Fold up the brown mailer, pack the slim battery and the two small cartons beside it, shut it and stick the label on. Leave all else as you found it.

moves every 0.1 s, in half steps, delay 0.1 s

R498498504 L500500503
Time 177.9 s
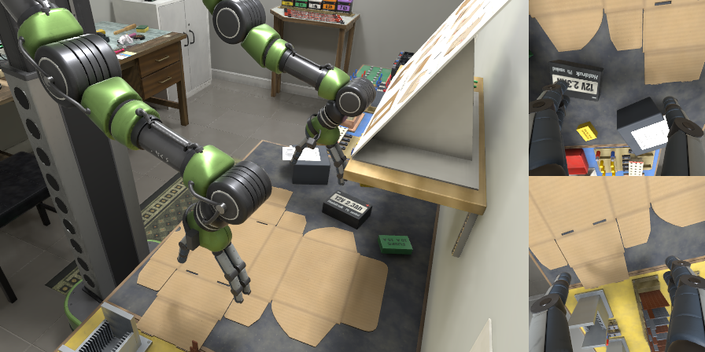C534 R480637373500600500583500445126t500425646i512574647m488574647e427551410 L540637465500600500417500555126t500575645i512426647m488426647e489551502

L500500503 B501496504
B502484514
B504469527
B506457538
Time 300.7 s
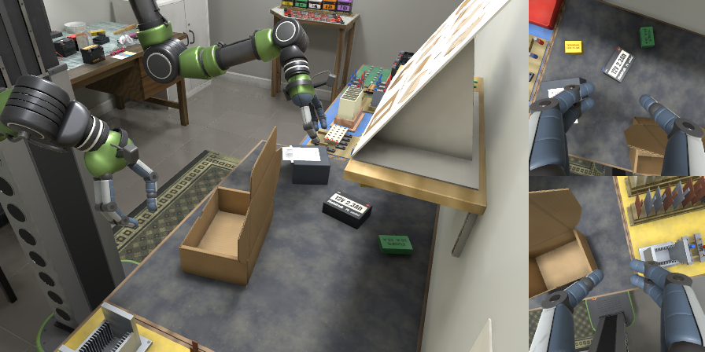C534 R448608383535591479446501416036t500473645i512526647m488526646e350580428 L538608465541591490478500403063t500541645i512461647m488461647e439580511

hold
R501502504
hold
hold
hold
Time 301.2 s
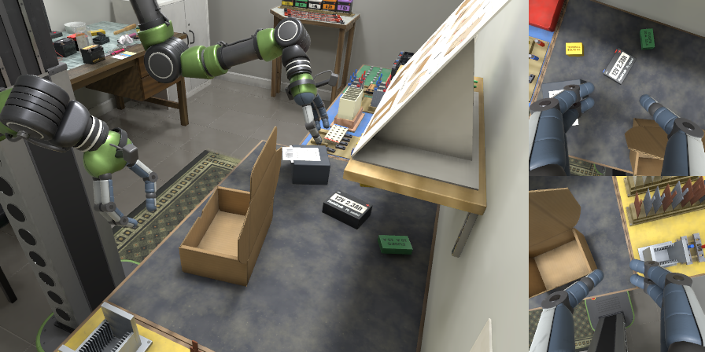C534 R448608383534591478446500416036t500473645i512526647m488526646e350580428 L539608465541591490478500403063t500541645i512461647m488461647e440580511

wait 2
R501504504 L498506504
R501516504e512516506 L498516504e497514492
R501532504e512534506 L500532503e497532492
R501550504e512550506 L500550503e497548492
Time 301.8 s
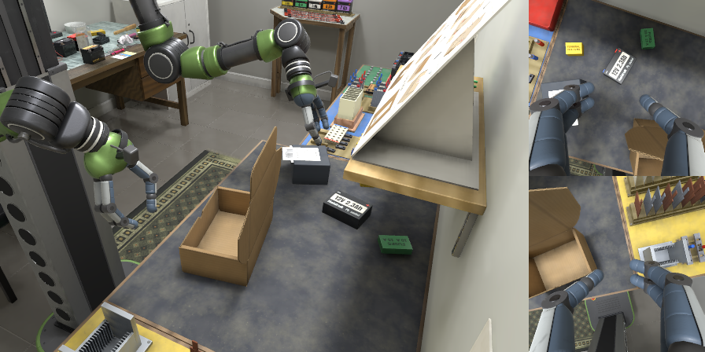C534 R448609383534591478447500416036t500473645i512526647m488526646e350581428 L538609465541591490478500403063t500541645i512461647m488461647e440580511

R501564504e510556508 L500566503e495556493
R501568504e510558508 L500568503e495558493
R499566506e510558508 L500568503e495558493
R499560506e512558506 L500560503e497558492
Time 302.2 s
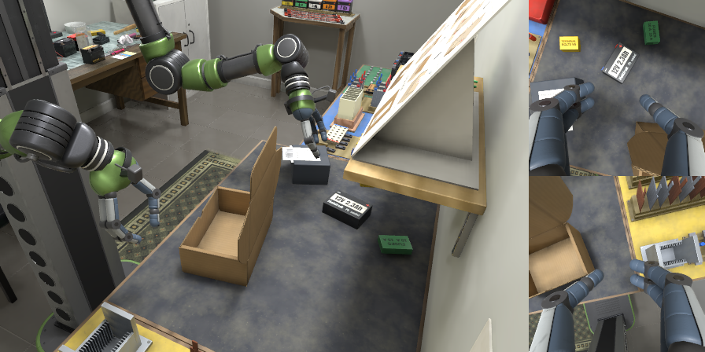C534 R448619383534591478447500415036t500473645i512526647m488526646e350589429 L538619465541591490478500403063t500541645i512461647m488461647e439588511

R499558506e512558506 L500558503e497556492
R501556504e512558506 L500556503e498556494
R500556503e512558506 L500556503e498556494
R500556503e513558505 L500556503e498556494
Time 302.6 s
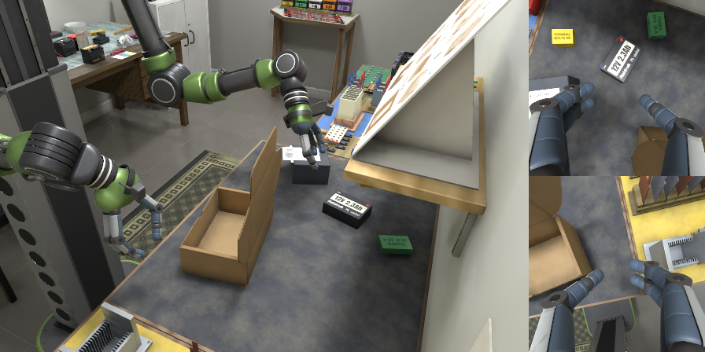C534 R448628383534591478447500416036t500473645i512526647m488526646e350598429 L538628465541591490478500403063t500541645i512461647m488461647e439597511

R500548503e515558504 L500548503e500556493
R501534504e514550502 L500534503e501546492
hold
hold
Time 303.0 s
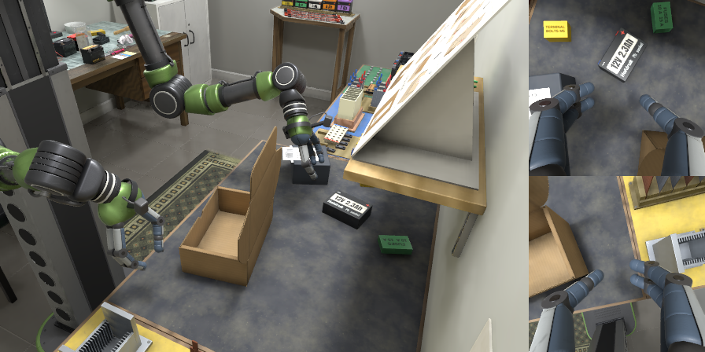C534 R448635383534591478446500416036t500473645i512526647m488526646e350606429 L538635465541591490478500403063t500541645i512461647m488461647e439606511

hold
hold
hold
B507505496
B518513490
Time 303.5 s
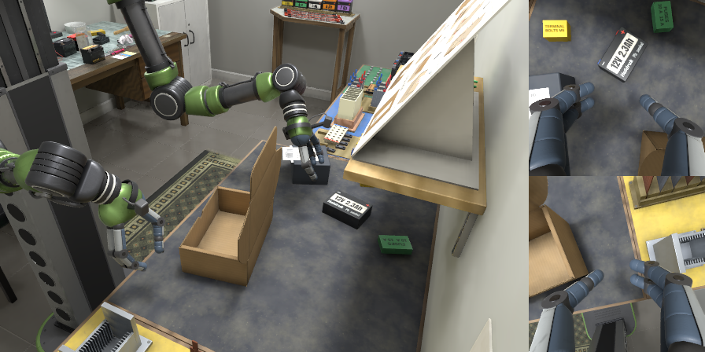C534 R448635383534591478446500416036t500473645i512526647m488526646e350608428 L538635465541591490478500403063t500541645i512461647m488461647e440608511

B531521483
B540527478
B547532474
B548533473
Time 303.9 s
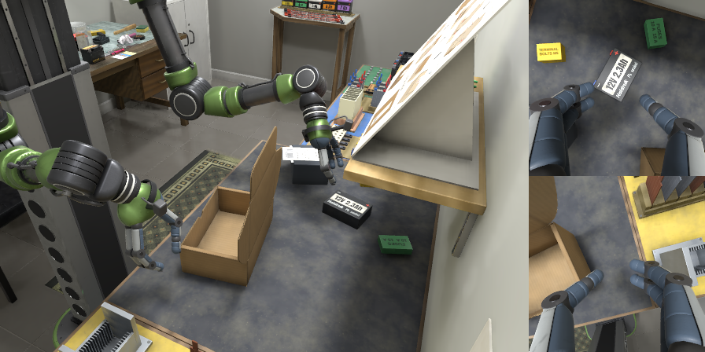C534 R459635383533591476442500419036t500473645i512526647m488526646e362608432 L554635460541591488472500404063t500541645i512461647m488461647e455608511

B545531475
B538526478
B529520483
B516511490
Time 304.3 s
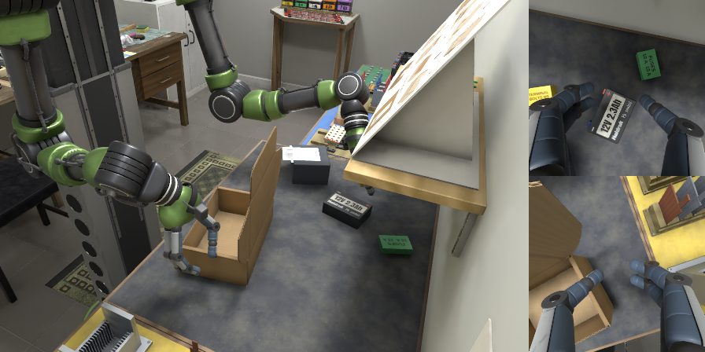C534 R475636381531591474436500423036t500473645i512526647m488526646e382608438 L575636451539591485466499406063t500541645i512461647m488461647e480608509

hold
hold
hold
hold
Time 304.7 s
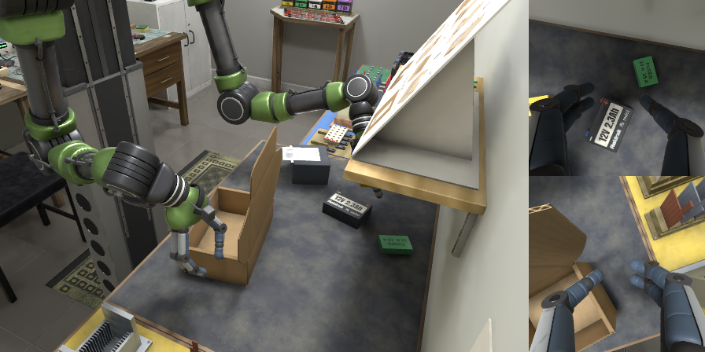C534 R476635380531591474435500424036t500473645i512526647m488526646e386608440 L578635449539591485464500407063t500541645i512461647m488461647e485608508

hold
hold
hold
hold
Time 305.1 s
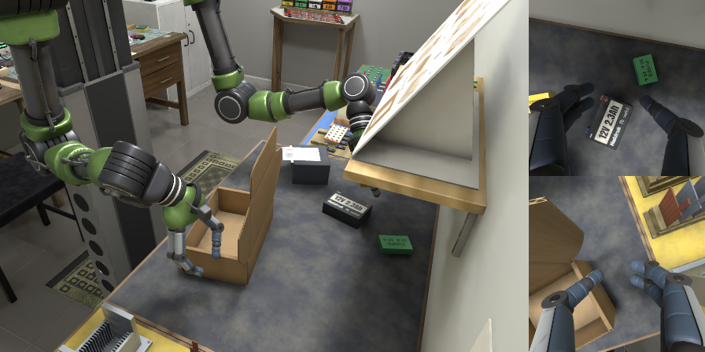C534 R476635381531591474435500424036t500473645i512526647m488526646e386608440 L577636449539591485465500407063t500541645i512461647m488461647e485608508

hold
hold
hold
hold
